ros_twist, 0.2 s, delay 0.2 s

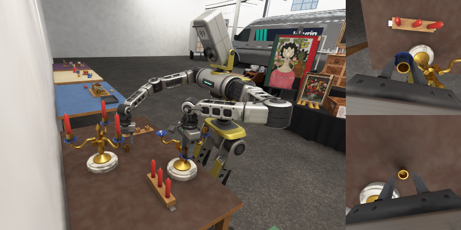R 566 -117 829, 0 0 -100, -97 25 0, 48. L 372 281 970, -1 -3 -100, 1 -100 3, 43. Base. Camera 703 873 1418, -37 -85 -38, -92 39 4

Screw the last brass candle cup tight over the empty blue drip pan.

right_twist: {linear: {x: 0.000, y: 0.000, z: 0.000}, angular: {x: 0.00, y: 0.00, z: 0.00}}
right_gripper: {position: 0.048}
left_twist: {linear: {x: 0.000, y: 0.000, z: 0.000}, angular: {x: 0.03, y: -0.02, z: 0.00}}
left_gripper: {position: 0.043}
cmd_vel: {linear: {x: 0.000, y: 0.000}, angular: {z: 0.00}}
